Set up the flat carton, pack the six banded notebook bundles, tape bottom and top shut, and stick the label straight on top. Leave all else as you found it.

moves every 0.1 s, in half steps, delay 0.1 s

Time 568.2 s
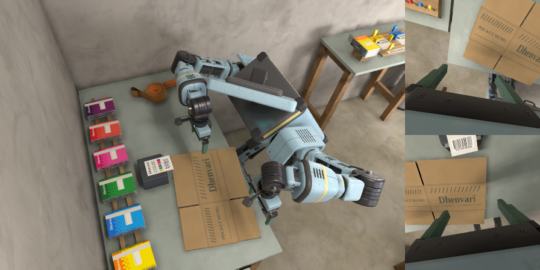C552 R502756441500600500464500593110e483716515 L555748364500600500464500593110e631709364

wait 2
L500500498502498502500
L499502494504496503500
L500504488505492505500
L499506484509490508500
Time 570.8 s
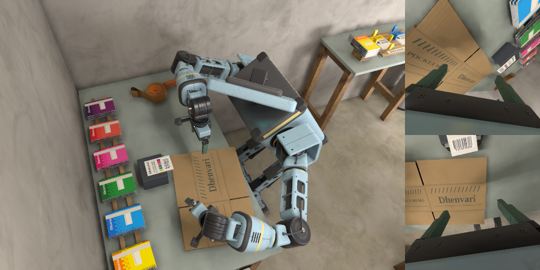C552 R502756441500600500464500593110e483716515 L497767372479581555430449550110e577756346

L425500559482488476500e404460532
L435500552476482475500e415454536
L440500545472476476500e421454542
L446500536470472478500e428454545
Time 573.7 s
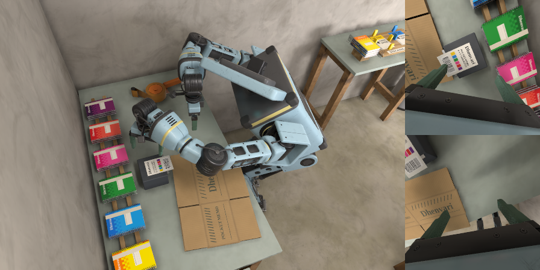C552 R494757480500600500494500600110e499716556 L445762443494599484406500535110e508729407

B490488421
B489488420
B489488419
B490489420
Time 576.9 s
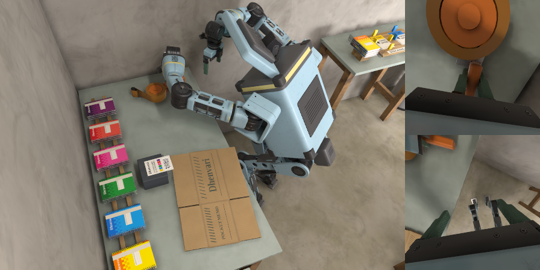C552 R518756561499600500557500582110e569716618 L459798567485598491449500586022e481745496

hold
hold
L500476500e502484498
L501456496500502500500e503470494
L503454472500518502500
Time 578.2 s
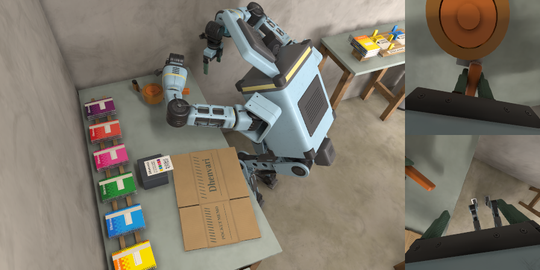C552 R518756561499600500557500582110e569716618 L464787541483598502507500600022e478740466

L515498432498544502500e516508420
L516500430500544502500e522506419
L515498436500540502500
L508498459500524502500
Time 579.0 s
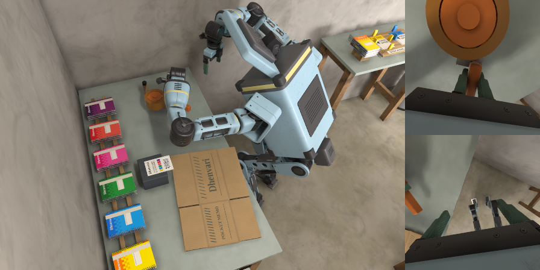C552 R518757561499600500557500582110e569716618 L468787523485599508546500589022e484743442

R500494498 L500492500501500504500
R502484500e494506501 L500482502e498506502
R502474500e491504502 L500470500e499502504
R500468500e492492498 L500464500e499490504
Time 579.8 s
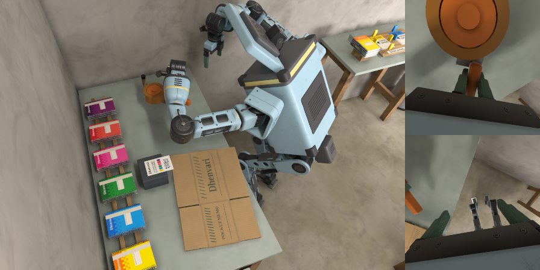C552 R518743561500600500557500582110e567711617 L468774523484598508546500589022e484739444

R500458500502500502500e501470496 L500456500501500504500e504470503
R500456500e501468494 L500452500e504468503
R500460500e501472496 L500456500e501470504
R500462500e501472496 L500460500e501470504
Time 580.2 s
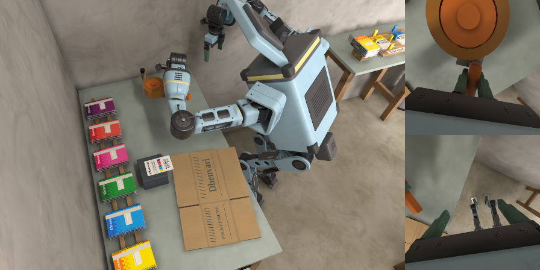C552 R518735561498600501557500582110e567706616 L468765523483598509546500589022e484734444

R500464500e501470496 L500460500e504470503
R502460500e501466496 L500456500e504466503
R502454498e503462494 L500452500e504462503
R502456498e503464494 L500454500e504464503
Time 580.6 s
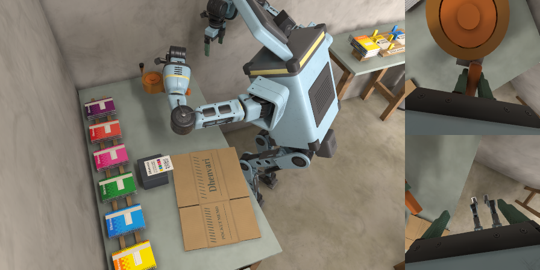C552 R519725561498600501557500582110e568697614 L468755523483598509546500589022e485725445

R500456500e503466494 L500454500e504464503
R500458500e503466494 L500454500e506464503
R500456500e505462493 L500454500e506462501
R502458500e505462493 L500456500501500504500e506462501
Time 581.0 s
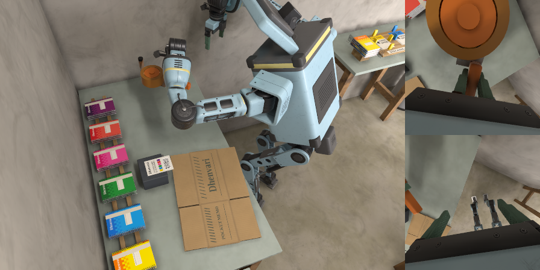C552 R519716561498600501557500582110e568689613 L468746523484598509546500589022e486717446

R502462500e505468495 L500458500e506466501
R502466498e505468493 L500460500e508466502
R500460498e508462491 L500456500e510460502
R500456500502500502500e510460490 L500454500e512456500
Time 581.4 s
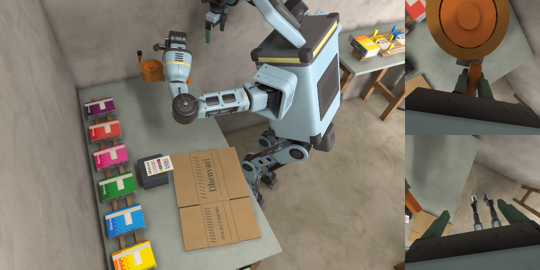C552 R519707561498600501557500582110e570682611 L468737523483598509546500589022e487710446

R502454500e511460488 L502452500e512456502
R502460500500500500500e511464486 L502458498e514462503
R500464500e513466484 L500460498e516464503
R498468500e516468483 L498466500e518464503
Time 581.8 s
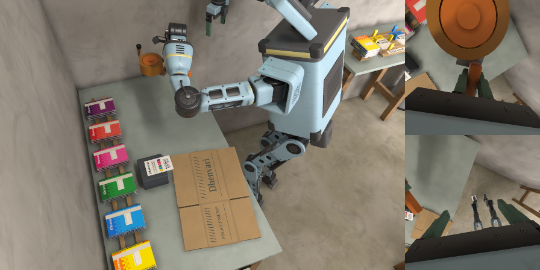C552 R519698561498600501557500582110e572674608 L468728522483598509546500589022e490701447

R500478500e516476481 L500476502e520468504
R500490502498500498500e509492483 L500488500500500500500e515484505
R497500504e502506490 L500498500e509502508
R495510503498500498500e494514497 L500510500498500500500
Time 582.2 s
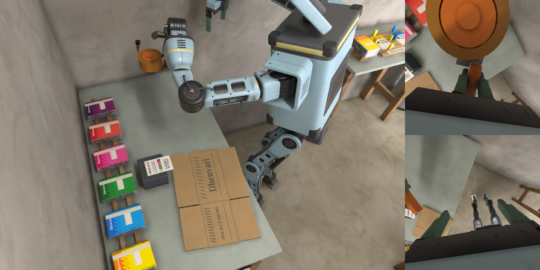C552 R519695561499600500557500582110e575670605 L468725523484598509546500589022e494697447

hold
R502492498 L500488500
hold
hold
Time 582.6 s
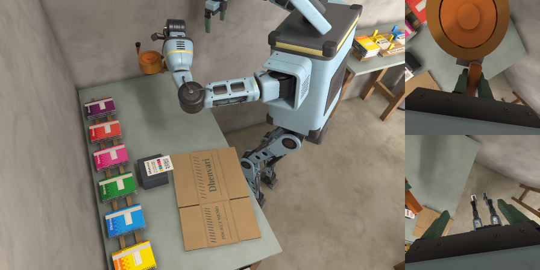C552 R518696561499600500557500582110e574672605 L468726523485598508546500589022e494699448

B498502503
B494506511
B489510521
B483515530
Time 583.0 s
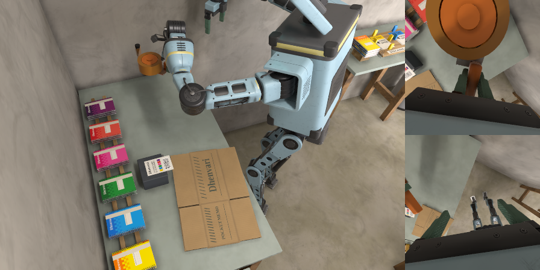C552 R517696556500600500554501584110e572672600 L468727516484599507543501590022e496699441

B478520538
B474524546
B469527554
B465530560
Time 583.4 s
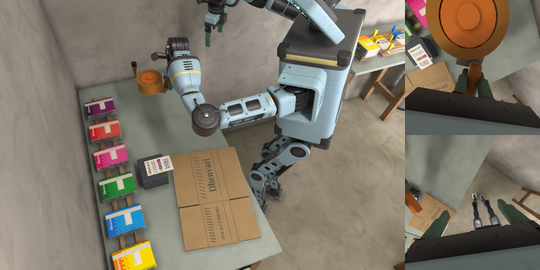C552 R516696528500600500542500591110e564672580 L473726482483598505531500595022e511699412

B462532565
B461533568
B459534571
B459534572
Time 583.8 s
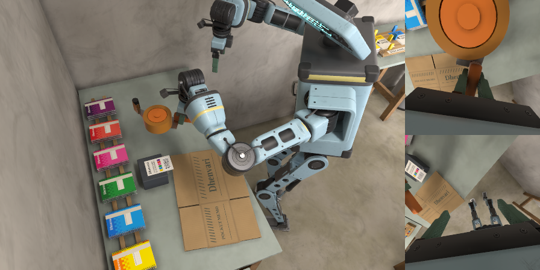C552 R522696486500600500523500597110e559672547 L489726432483598502511500599022e540699372

B459534570
B460533568
B463532564
B466530560
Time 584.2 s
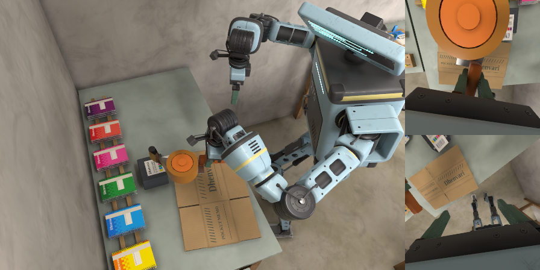C552 R537696446500600500503500600110e560672513 L516726387483598498490500600022e578699338

B469526554
B473523548
B478520539
B483516531
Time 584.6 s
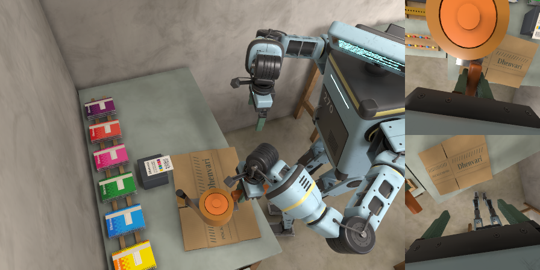C552 R552695420499600500488500599110e564672490 L540726358483598496476500597022e608699320

B488511522
B494506512
hold
hold
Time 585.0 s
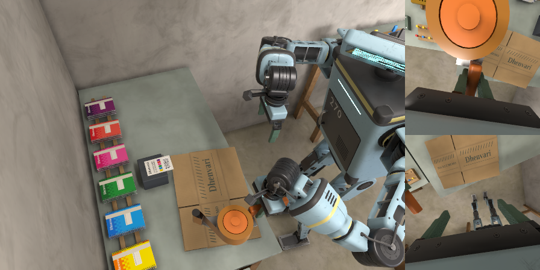C552 R557695413499600500484500599110e566672484 L547726351483598495471500596022e617699315

hold
hold
hold
hold
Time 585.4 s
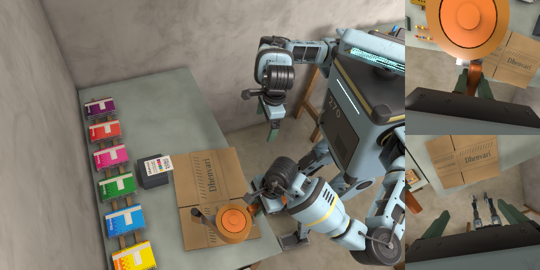C552 R556695414500600500484500599110e566672484 L547726351483598495472500596022e617699315

hold
hold
R500500500
R496504499
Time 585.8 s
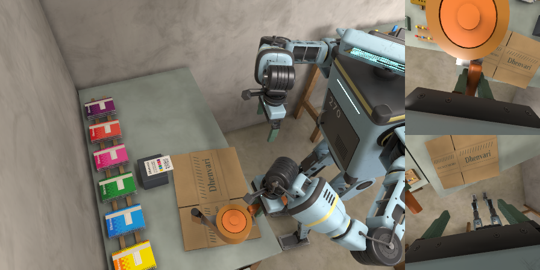C552 R556696414500600500484500599110e566672484 L546726351483598495472500596022e617699315

R485514501496498499500
R473528501494498499500e491534506
R463540503494498499500e491550506
R454554505492498500500e490560508
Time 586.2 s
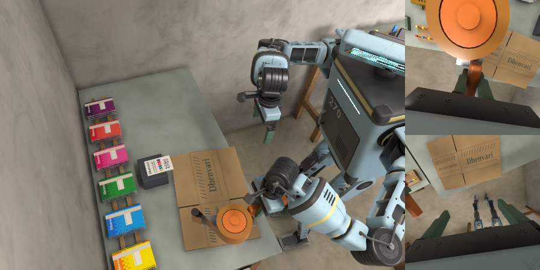C552 R552700414500600497483503598110e565675485 L547726351483598495472500596022e617699315

R447564510492498500500e491568515
R440580515492498500500e493580517
R437594520494498501500e495588517
R439602529496500501500e502590521
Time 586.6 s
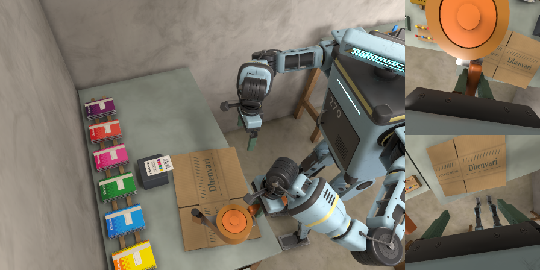C552 R540715416501600491481509598110e563690487 L547726351483598495472500596022e617699315

R442612537498502502500e508594524
R448618547e515594525
R455626554504500503500e520594524
R464622558506500501500e524586525
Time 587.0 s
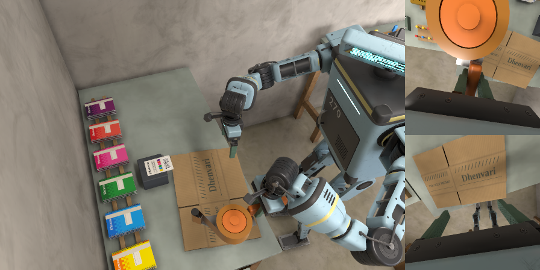C552 R528740425500599490482510598110e565710492 L547726351483598495472500596022e617699315

R474618560508502502500e526580523
R482606560508502502500e528570522
R491594555508500500500e527558518
R497580548508500500500e526548515
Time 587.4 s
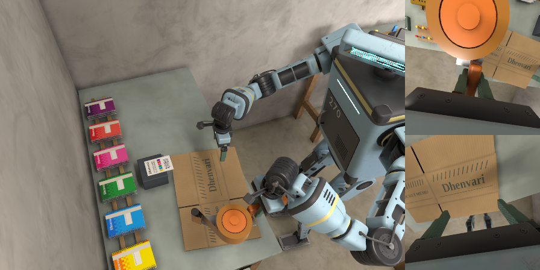C552 R522767439500600496482504598110e572731498 L547726351483598495472500596022e617699315

R501560539508500500500e520534512
R501538527e513522509
R502518513
R502506502502500500500
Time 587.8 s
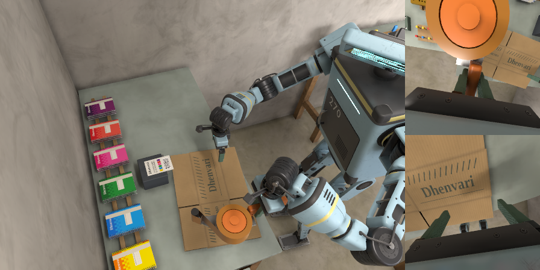C552 R522776445500600499482501598110e575735499 L547726351483598495472500596022e617699315

hold
hold
hold
R498536498500500500490
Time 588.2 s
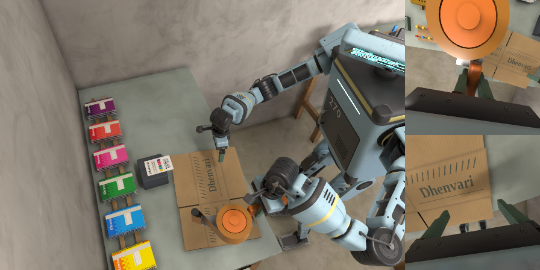C552 R522777445500600500482500598110e575736499 L547726351483598495472500596022e617699315

R497572495
R499584496500498500500
R499568496
R498548498
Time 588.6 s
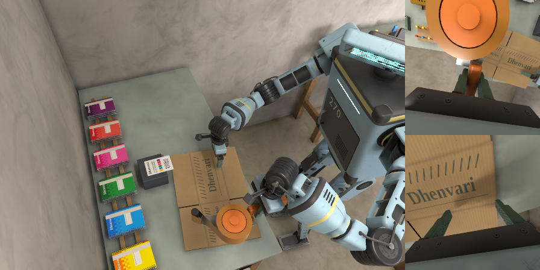C552 R521792444500600500482500598100e578739497 L546726351483598495472500596022e617699315

R500532500
R502522500
R502520500
R500512500
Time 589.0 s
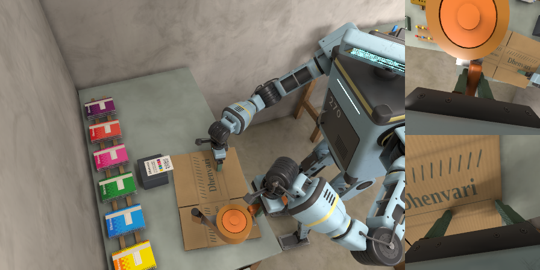C552 R521797444500600500482500598100e579740496 L547726351483598495472500596022e617699315

hold
hold
hold
R496508520502498500500
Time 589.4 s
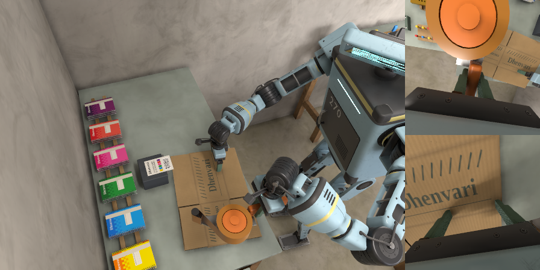C552 R521797444500600499481501598100e579740496 L547726351483598495472500596022e617699315

R490508539
R483506568504496501500
R477506587504494501500
R475506595504492499500
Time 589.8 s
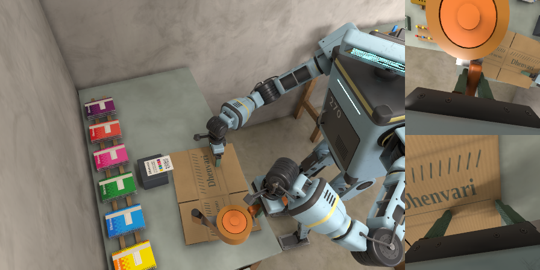C552 R518797455500600498478502597100e579741505 L547726351483598495472500596022e617699315

R476506591504492499500
R476506591504492501500
R476506591506492501500
R476506593506492501500
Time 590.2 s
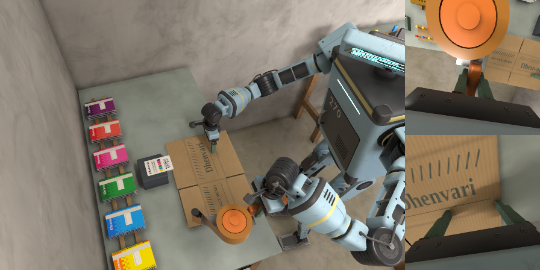C552 R513797473500600498471502596100e579740515 L547726351483598495472500596022e617699315

R474506593504492501500
R476508593504492499500
R477506587504494501500
R487506557504496501500
